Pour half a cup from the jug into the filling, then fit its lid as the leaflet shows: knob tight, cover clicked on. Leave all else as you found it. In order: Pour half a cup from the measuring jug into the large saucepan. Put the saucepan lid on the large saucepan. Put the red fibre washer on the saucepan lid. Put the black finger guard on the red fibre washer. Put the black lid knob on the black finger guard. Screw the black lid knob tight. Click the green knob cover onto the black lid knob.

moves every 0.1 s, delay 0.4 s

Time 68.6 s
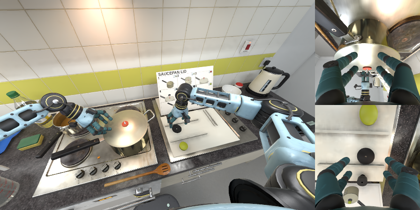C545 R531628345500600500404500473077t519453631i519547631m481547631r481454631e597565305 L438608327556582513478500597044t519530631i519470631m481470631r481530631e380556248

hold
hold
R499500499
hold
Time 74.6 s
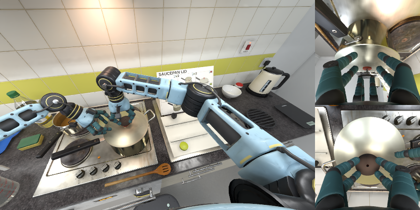C545 R460601331501600499403501475033t519476630i519525631m481525631r481476631e535555316 L438608327556582513478500597044t519530631i519470631m481470631r481530631e381556248

hold
hold
hold
R503499499
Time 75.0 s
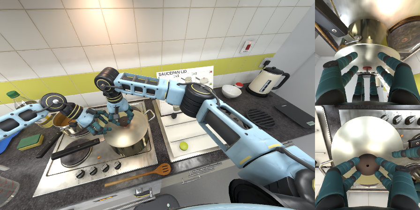C545 R459601331501600500403501475033t519476630i519525631m481525631r481476631e533555315 L438608327556582513478500597044t519530631i519470631m481470631r481530631e381556248

hold
hold
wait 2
R501500500
R502501500
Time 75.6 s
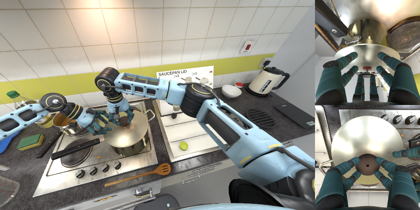C545 R459602331501600500403501475033t519476630i519525631m481525631r481476631e534556315 L438608327556582513478500597044t519530631i519470631m481470631r481530631e381556248

R502503500
R502505500
R502506499
R502507499
R501507499
R501507499
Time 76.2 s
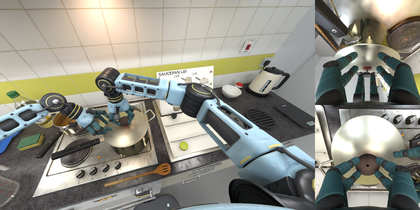C545 R460602331501600500403501475033t519476630i519525631m481525631r481476631e534556315 L438608327556582513478500597044t519530631i519470631m481470631r481530631e381556248

R501507499
R502507499
R502506499
R502504499
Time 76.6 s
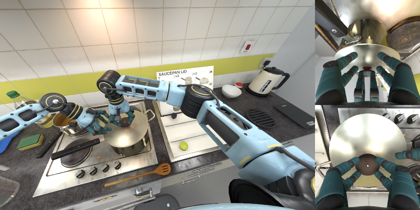C545 R460605332501600500403501475033t519476630i519525631m481525631r481476631e534557315 L438608327556582513478500597044t519530631i519470631m481470631r481530631e381556248

R502503499
hold
R501499499
hold
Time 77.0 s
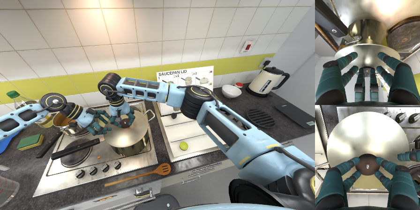C545 R460607332501600500403501475033t519476630i519525631m481525631r481476631e534558315 L438608327556582513478500597044t519530631i519470631m481470631r481530631e381556248

hold
hold
hold
hold
Rt499511497i500483495m500482495r500517495
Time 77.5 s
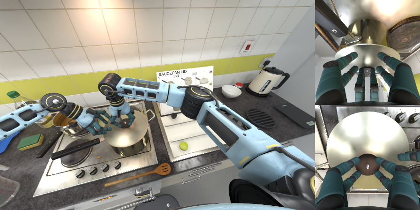C545 R460607332500600500403500475033t519476630i519525631m481525631r481476631e534558315 L438608327556582513478500597044t519530631i519470631m481470631r481530631e381556248

Rt499502499i500493498m500493498r500507498
Rt499490500i500507500m500508500r500492500
Rt499484500i500515500m500515500r500484500
Rt500485501i500516501m500516501r500483501
Ri500511500r500489500
Rt500498500i500504500m500504500r500496500
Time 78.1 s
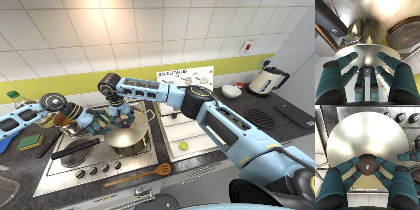C545 R459607331501600500403501475033t519476630i519525631m481525631r481476631e534558315 L438608327556582513478500597044t519530631i519470631m481470631r481530631e381556248

hold
hold
R502499499
R502495499
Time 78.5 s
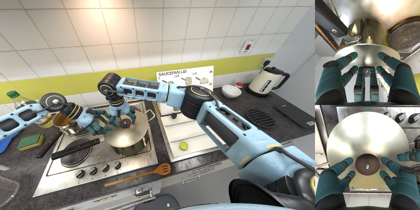C545 R459607331501600500403501475063t518460631i519539631m481539631r481461631e534558315 L438608327556582513478500597044t519530631i519470631m481470631r481530631e381556248

R502484499
R508475502
R524471511500499500500
R543476521500498500500
R560486529500497500500
R570495534500497500500
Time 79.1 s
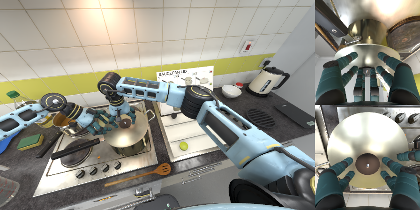C545 R460605331501600500403500475063t518460631i519540631m481540631r481460631e534557315 L438608327556582513478500597044t519530631i519470631m481470631r481530631e381556248

R575501536500497500500
R576504537500497500500
R575505537500497500500
R575507536
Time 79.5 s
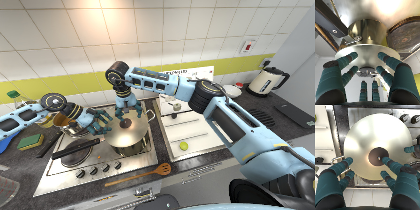C545 R470598337500600500404500473063t518460631i519540631m481540631r481460631e544554318 L438608327556582513478500597044t519530631i519470631m481470631r481530631e381556248

R573514536500498499500
R570524534500499499500
R563538531500501499500
R555549526500503499500
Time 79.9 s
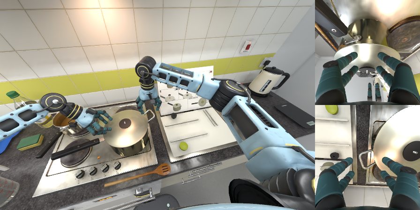C545 R493598349499600500405499469063t518460631i519540631m481540631r481460631e563555319 L438608327556582513478500597044t519530631i519470631m481470631r481530631e380556248

R544557520500504499500
R533556515501505499500
R523547509501504500500
R515533506501503500500
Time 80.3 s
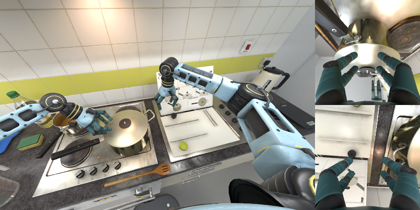C545 R515605361499600500405499468063t518460631i519540631m481540631r481460631e578558316 L438608327556582513478500597044t519530631i519470631m481470631r481530631e380556248

R508519502
R503508500
hold
hold
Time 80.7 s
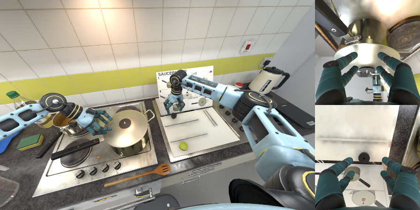C545 R528623367500600499404500473063t518460631i519540631m481540631r481460631e583564313 L438608327556582513478500597044t519530631i519470631m481470631r481530631e380556248

hold
hold
hold
R499499498
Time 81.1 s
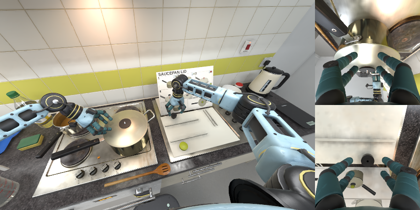C545 R530627367500600500403500474063t518460631i519540631m481540631r481460631e583566312 L438608327556582513478500597044t519530631i519470631m481470631r481530631e380556248

hold
hold
R500499499
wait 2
R501509500t500505500i500495500m500495500r500505500
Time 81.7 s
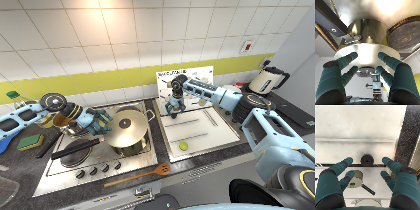C545 R529627367500600500403500474063t518460631i519540631m481540631r481460631e583566312 L438608327556582513478500597044t519530631i519470631m481470631r481530631e380556248

R501518500500501500500
R501524500t500505500i500495500m500495500r500505500
R500522500t500505500i500495500m500495500r500505500
R501519499t500505500i500495500m500495500r500505500
R500515499t500505500i500495500m500495500r500505500
Rt500505500i500495500m500495500r500505500
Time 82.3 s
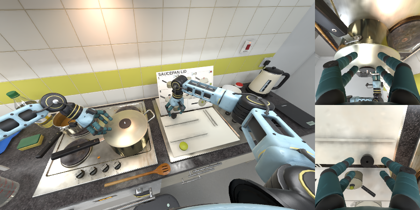C545 R529630368500600500403500474057t518464631i519537631m481537631r481463631e583567313 L438608327556582513478500597044t519530631i519470631m481470631r481530631e380556248

Rt500505500i500495500m500495500r500505500
R500501499t500505500i500495500m500495500r500505500
Rt500505500i500495500m500495500r500505500
Rt500505500i500495500m500495500r500505500
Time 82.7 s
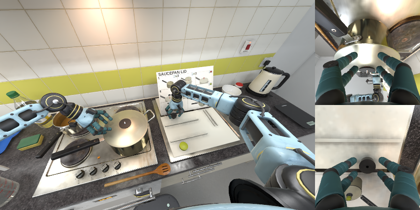C545 R529636368500600500403500475046t518469631i519532631m481532631r481468631e581569312 L438608327556582513478500597044t519530631i519470631m481470631r481530631e380556248

Rt500505500i500495500m500494500r500505500
Rt500505500i500495500m500495500r500505500
Rt500505500i500495500m500495500r500505500
Rt500505500i500495500m500495500r500505500
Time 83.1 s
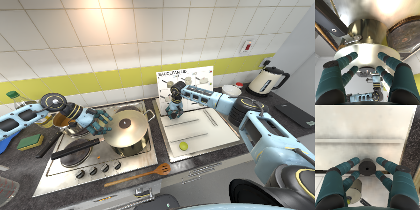C545 R529638368500600500403500475034t518476631i519526631m481526631r481474631e581570312 L438608327556582513478500597044t519530631i519470631m481470631r481530631e380556248

Rt500499500i500499500m500499500r500505500
Rr500506500
Rt500510497i500485495m500485495r500514495
Rt500520492i500472487m500471486r500527486
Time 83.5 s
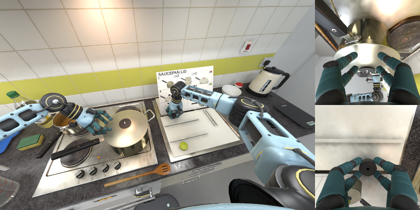C545 R529638368500600500403500475024t518481631i519521631m481520631r481479631e581570312 L438608327556582513478500597044t519530631i519470631m481470631r481530631e380556248

Rt500520492i500471486m500471486r500526486
Ri500474487
Ri500476488m500474487
Ri500478489r500519490
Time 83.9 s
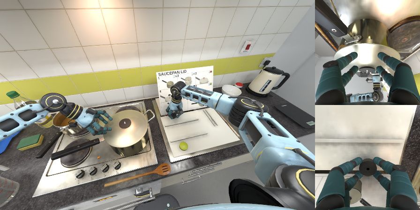C545 R529638368500600500403500475021t518482631i519520631m481519631r481484631e581570312 L438608327556582513478500597044t519530631i519470631m481470631r481530631e380556248

Ri500479490
hold
hold
R501491499
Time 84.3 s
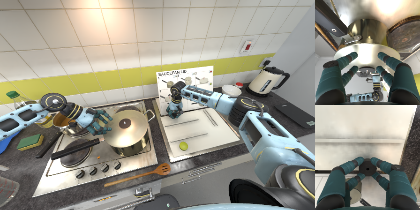C545 R529638368500600500403500475013t520485630i519514629m481516630r481489629e581570312 L438608327556582513478500597044t519530631i519470631m481470631r481530631e380556248

R500482498500498500500
R499473498500493500500
R497469497500485500500
R494463496500470500500t498517492r501518491
R492459494500456500500
R489454493500443500500t498519491i501476488m501473486r501520490
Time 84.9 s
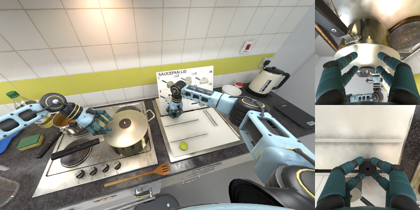C545 R529636368500600500403500474012t520485630i519514629m481515630r481489629e582569312 L438608327556582513478500597044t519530631i519470631m481470631r481530631e380556248

R487451492500436500500t498521490i501473485m501470483r501524487
R485451491500432500500t498523488i501469482m501467480r501528484
R483453490500430500500t498524487i501467480m501465478r501529482
R480458488500430500500i501467480m501466479r501530482
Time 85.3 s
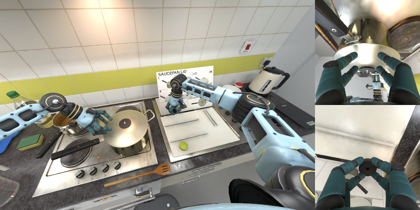C545 R528625367500600500414500449013t520485630i519515630m481515630r481488629e583565313 L438608327556582513478500597044t519530631i519470631m481470631r481530631e380556248

R477464487500430500500i501466479m501466478r501530481
R474470484500430500500
R472475483500430500500
R468480482500429500500
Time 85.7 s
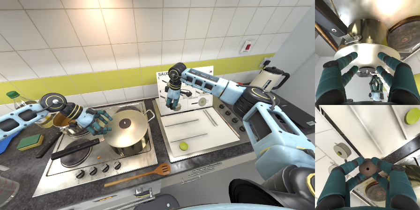C545 R523609365500600500470500405014t520485630i519515630m481515630r481488630e582559314 L438608327556582513478500597044t519530631i519470631m481470631r481530631e380556248

R466485481500429500500i501465479m501466479r501531481
R463490479500429500500
R461494478500430500500i501465479m501466479r501531482
R459497477500430500500i501465479m501466479r501531482
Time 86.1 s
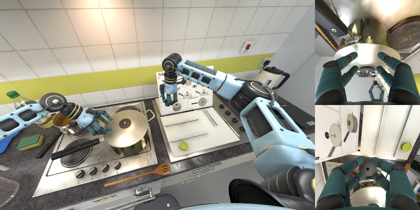C545 R515599360499600500546500411014t520486630i519516630m481515630r481487630e577555316 L438608327556582513478500597044t519530631i519470631m481470631r481530631e380556248

R459498477500430501500i501465479m501466479r501531482
R458499476500430501500i501465479m501467479r501531481
R459499476500430501500i501465479m501467479r501531481
R460500477500430501500i502465479m502467479r502531481
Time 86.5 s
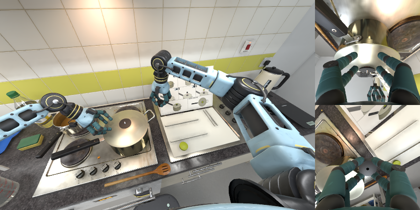C545 R503595354500600500596500471014t520486630i519516630m481515630r481487630e570553318 L438608327556582513478500597044t519530631i519470631m481470631r481530631e381556248

R461501478500430500500i502465479m502467479r502531482
R463502479500430500500i502465479m502467479r502531482
R465503480500429501500i502465479m502467479r502531482
R468503481500429501500i502465479m502467479r502531482
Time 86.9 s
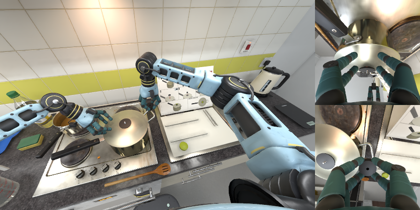C545 R490595347500600500588500547014t520486630i519516630m481515630r481486630e560552319 L438608327556582513478500597044t519530631i519470631m481470631r481530631e381556248

R469504482500429501500i502465479m502467479r502531482
R471504483500430501500i502465479m502467479r502531482
R472505484500431500500i502465479m502467479r502531482
R475505485500434500500i502465479m502467479r502531482
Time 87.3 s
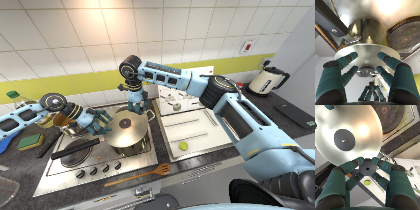C545 R477595340501600500529500596014t520486630i519516630m481515630r481486630e550551319 L438608327556582513478500597044t519530631i519470631m481470631r481530631e381556248

R478505487500440501500i502465479m502467479r502531482
R483504489500452501500i502465479m502467479r502531482
R489503492500465501500i502465478m502467479r502531482
R494502495500479500500i502465478m502467479r502531482
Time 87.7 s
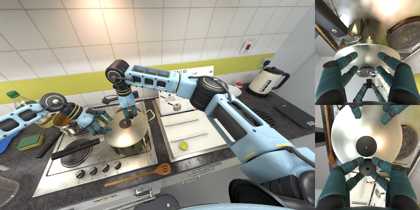C545 R467597335501600500452500588014t520486630i519516630m481515630r481486630e541551317 L438608327556582513478500597044t519530631i519470631m481470631r481530631e381556248

Ri502465478m502467479r502531482
Rt498521489i502468482m502469482r503528485
Rt498517492i503475487m503476488r503521490
R502499499i503475487m503476488r503521490
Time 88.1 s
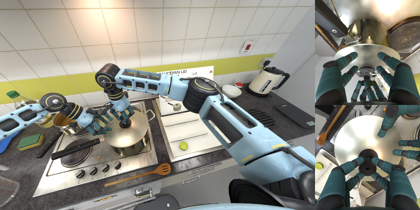C545 R460599332500600500411500546014t520486630i519516630m481515630r481486630e535551316 L438608327556582513478500597044t519530631i519470631m481470631r481530631e381556248

Ri503474487m503476488r503521490
Ri503474487m503476487r503522490 L501502499
Ri503474487m503476487r503522490 L501507499
Rt497517492i503474487m503476487r503521490 L501511499
Ri503474487m503476487r503522489 L502514499
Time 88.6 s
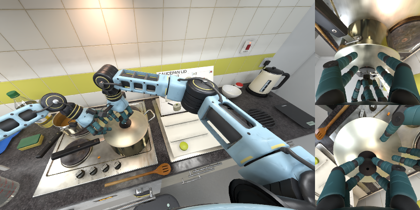C545 R459599331501600500408501538015t520486630i519517630m481515630r481486630e534551315 L438608327556582513478500597044t519530631i519470631m481470631r481530631e381556248

Ri503474487m503476487r503522490 L502514499
Ri503474487m503476487r503521490 L502515499
Ri503474487m503475487r503521490 L501512500
Ri503474487m503475487r503521490 L501511500
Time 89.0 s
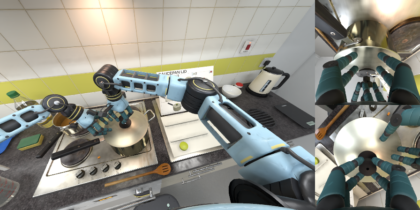C545 R459599331501600500408501538015t520485630i519517630m481515630r481486630e534551315 L438610327556582513478500597044t519530631i519470631m481470631r481530631e381557248

Ri503474487m503475487r503521490 L501510500i500498502
Ri503474487m503475487r504521490 Lt500499501
Ri503474487m503475487r504521490 Li500498502
Ri503474487m504475487r504521490
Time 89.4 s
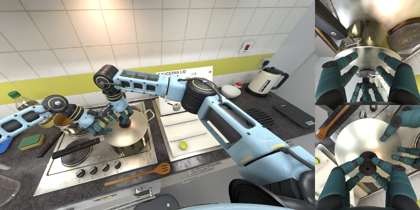C545 R459599332501600500408500538015t519485630i519517630m481515630r481486630e533551317 L437610328555582513477500597044t518531630i519471630m481470631r481530631e380557250

Ri504474487m504475487r504521490 Lt501499501
Ri504474487m504475487r504521490 Li500498502
Ri504474487m504475487r504521490
R501501502i504474487m504475487r504521490 L502509499
R501502504i504474487m504475487r504521490 Li500498502
R501504504i504474487m504475487r504521490 L502508499
R501505502i504474487m504475487r504521490
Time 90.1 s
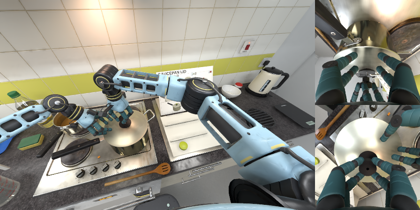C545 R459599332501600500408500538015t519485630i519517630m481515630r481486630e533551316 L437610328555582513477500597044t518530631i519470631m481470631r481530631e380557249

R501507500i504474486m504475487r504521490
R501507500i504474486m504475487r504521490
R501507500i504474487m504475487r504521490
Ri504474487m504476487r504521490
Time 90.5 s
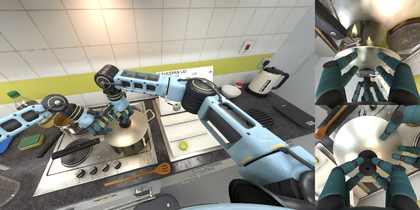C545 R459600333501600500408501538015t519485630i519517630m481515630r481486630e533551316 L438610328555582513477500597044t518530631i519470631m481470631r481530631e381557249

R501503500i504474487m504476487r504521490 Li500497501
Rt497518491i504472486m504474486r504523489
Ri504472486m504474486r504523489
Rt498521490i504469483m504471483r504526487
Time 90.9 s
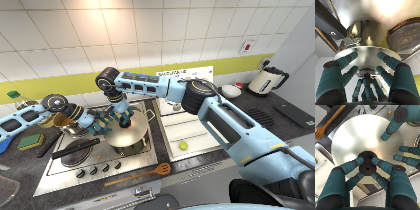C545 R459602332501600500408501538015t519485630i519517630m481515630r481486630e534552316 L438610327555582513478500597043t519530631i519471631m481470631r481530631e381557249

Rt498523488i504466480m504467480r504529484
Rt498524486i504465478m504466478r504531482
R501502501500501500500i504465478m504466478r504531482 Lt501499500
R501502501500510500500t497524487i504465478m504466478r504530482
R501501501500523500500i504465478m504466478r504530482 Li500496501
R501501501500542500500i504465478m504466478r504530482 Lt501499499
R501501501500559500500i504465478m504466478r504530482
R501502501500570500500i504465478m504466478r504530482
R501502501500576500500i504465478m504466478r504530482 Lt500499500
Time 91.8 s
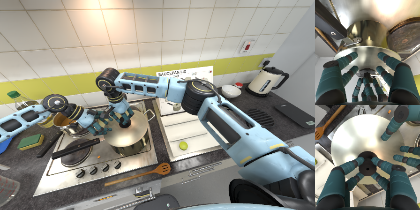C545 R459602333501600500409500540014t519486629i519516630m481515630r481486630e533553316 L438610328555582513478500597044t519530631i519471631m481470631r481530631e381557249

R501501501500577500500i504465479m504466479r504530483
R501501501500578500500i504465479m504466479r504530483 L501509500i500495501
R501501502500578500500i504465479m504466479r504530483
R501502502500578500500i504465478m504466478r504530482 Lt500499501
